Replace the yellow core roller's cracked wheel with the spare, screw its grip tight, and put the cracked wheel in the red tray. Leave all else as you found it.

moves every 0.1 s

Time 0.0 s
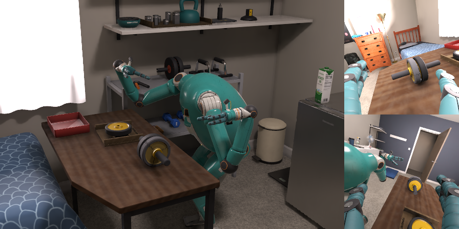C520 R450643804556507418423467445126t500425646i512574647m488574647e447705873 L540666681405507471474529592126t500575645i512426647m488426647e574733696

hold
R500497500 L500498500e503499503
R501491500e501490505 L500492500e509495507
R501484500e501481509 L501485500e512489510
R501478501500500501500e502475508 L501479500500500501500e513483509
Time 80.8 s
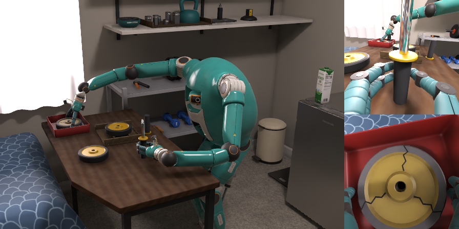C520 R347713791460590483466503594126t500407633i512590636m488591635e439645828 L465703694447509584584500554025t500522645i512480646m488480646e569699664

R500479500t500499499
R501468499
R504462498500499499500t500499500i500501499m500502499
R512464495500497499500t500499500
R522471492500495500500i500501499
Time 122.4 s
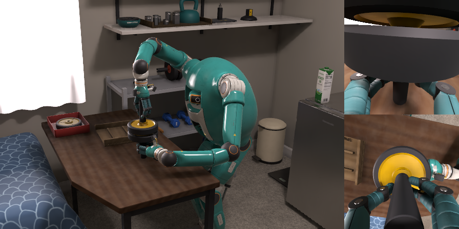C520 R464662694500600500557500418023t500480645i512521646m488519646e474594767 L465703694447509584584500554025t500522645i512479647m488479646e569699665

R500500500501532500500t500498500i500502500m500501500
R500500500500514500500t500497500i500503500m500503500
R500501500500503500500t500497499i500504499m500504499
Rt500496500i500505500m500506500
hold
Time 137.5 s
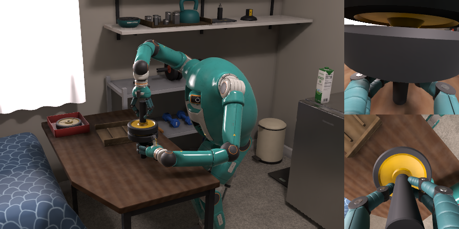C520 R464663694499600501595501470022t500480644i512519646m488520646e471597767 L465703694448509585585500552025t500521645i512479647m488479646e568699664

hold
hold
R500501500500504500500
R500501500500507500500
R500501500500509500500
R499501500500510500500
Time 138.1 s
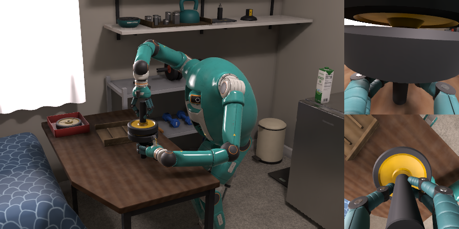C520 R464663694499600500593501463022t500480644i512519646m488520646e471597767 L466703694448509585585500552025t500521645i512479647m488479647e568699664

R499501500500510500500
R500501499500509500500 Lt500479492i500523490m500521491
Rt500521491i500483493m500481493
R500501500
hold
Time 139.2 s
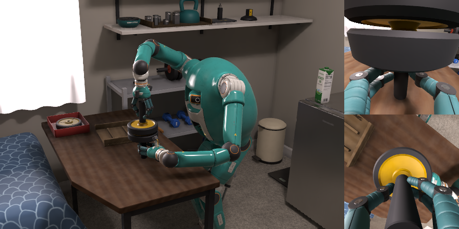C520 R464663694500600500588500453022t500480644i512518645m488520646e472597767 L468703689447509585585500553027t500522644i512478647m488478647e570699664

R500495500501502500500t500519493i500486495m500483494 L523495465t500509501i500491500m500491500e509500499
R500495500500510500500t500514495i500490496m500487495 L525490462t500516501i500485500m500485500e510493493
R500496499500519501500t500517493i500488495m500485494 L525484462t500504501i500497500m500497500e510488488
R500496500500528501500t500519492i500486494m500483493 L524476464t500508500i500493499m500493500
R500498500500533500500t500522491i500484494m500481493 L522469467t500512500i500488500m500488500
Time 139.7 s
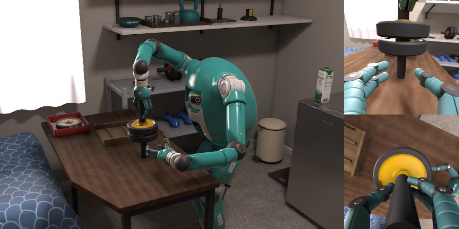C520 R464662694499600501573501431022t500480645i512518646m488520646e473595767 L481696669447509584585500553047t500532646i512468647m488468647e576695659

R500497500500530500500 L520464470t500522500i500478500m500479500
R500497500500523500500 L520462471t500526500i500473500m500474500
R500494500498513499500 L520461471t500528500i500476500m500477500
R501490501495504497500 L519461471t500522500i500477499m500477499
R501490502492500496500 L518463473t500512500
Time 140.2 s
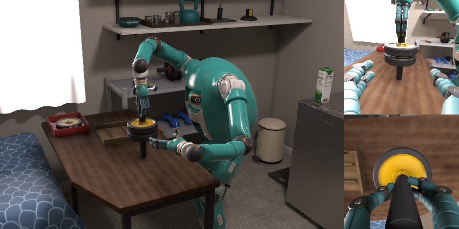C520 R464660694501600497544497410022t500480645i512518646m488520646e473593769 L492675652447509584585500553116t500568646i512435647m488435647e580683650

R500490502489500495500 L516465475t500505500m500491499
R501494502486500493500 L514472479t500504499m500497500
R501499503484500491500 L510479485t500503499
R501503504484500491500 L505489492
R502504503484500492500
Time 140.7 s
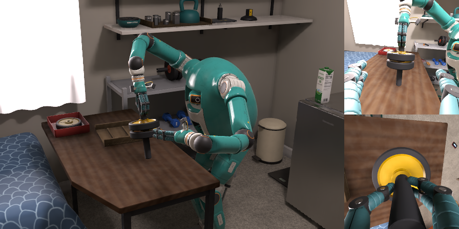C520 R464660694514595472542469415022t500480645i512518646m488520646e462590784 L498662642447510584585500553126t500575645i512426647m488426647e580674645

R502506502484500492500
R501508503483500491500
R501510503483500491500
R501512503483501491500
R502514503483500491500
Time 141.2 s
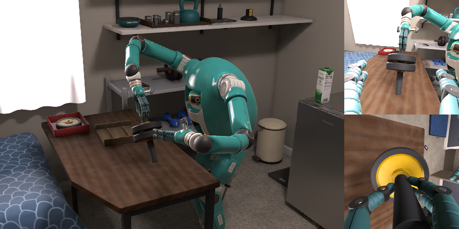C520 R466665695527579446535439429022t500481644i512519646m488521647e450598798 L498662642447509584585500553126t500576645i512426647m488426647e580674645

R502515503483500491500
R502517502483500492500i500483492m500479491
R501519502483500492500
R501521502483501491500
R502522503482501491500
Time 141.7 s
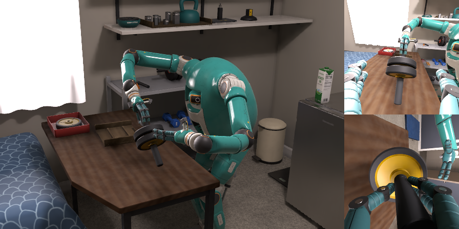C520 R467675695537555425524417451022t500481644i512519646m488521647e440621810 L498662642447509584585500553126t500576645i512426647m488426647e580674645

R503522503482500491500
R503523502482500491500
R502523501483500492500
R502524502485500492500
R501523501487500493500
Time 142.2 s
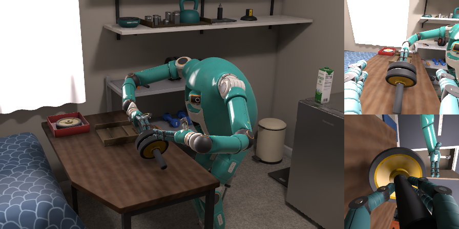C520 R468688696543526414512404476022t500481644i512519646m488521647e442660820 L498662642447509584585499553126t500576645i512426647m488426647e580674645

R501523501488500494500
R501521501490501496500t500519492i500482492
R501518501493501497500
R501515500496500498500
R502516500t500514495i500486495m500483494
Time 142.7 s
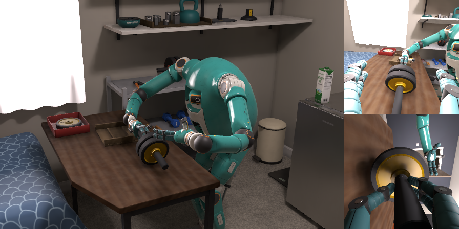C520 R468699696544512411506401490022t500481644i512519646m488521646e451681822 L498662642447509584585500553126t500576645i512426647m488426647e579674645

R502514499t500505499i500496499m500495499
R501510499t500500499i500502501m500502501
Rt500500499i500504501m500504501
Rt500499499i500505501m500504501
Rt500497499i500505500m500504500
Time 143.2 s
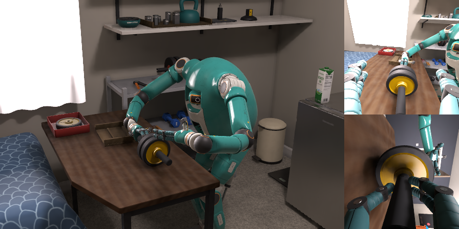C520 R468703696544511411505401490027t500478645i512521646m488523647e454684821 L498662642447509584585499553126t500576645i512426647m488426647e579674645

R500500500500500500500t500488500i500513500m500511499
Rt500488501i500511500m500509499
Rt500491501i500508500
hold
hold
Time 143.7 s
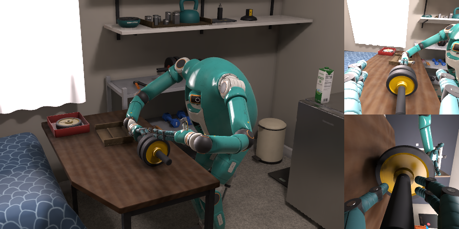C520 R468703696544511411505401490049t500466645i512533646m488533646e454684821 L498662642447509584585500553126t500576645i512426647m488426647e579674645

R496499508502500501500
R491498518503500502500
R486496527504499502500
R483495533506499503500
R482491535507499503500
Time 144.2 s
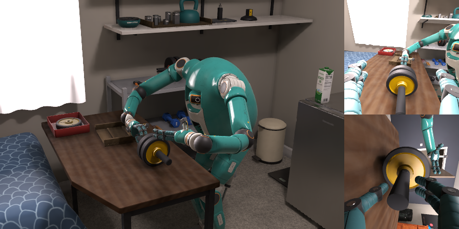C520 R463701707544518412509402484050t500466645i512533646m488533646e449676831 L498662642447509584585500553126t500576645i512426647m488426647e579674645

R482487534507499504500t500495500i500505500m500504500
R484476529508499504500t500487500i500513500m500513500
R487467525508499504500t500481500i500519500m500519500
R490459519508499504500t500484500i500516500
R493457515508500504500
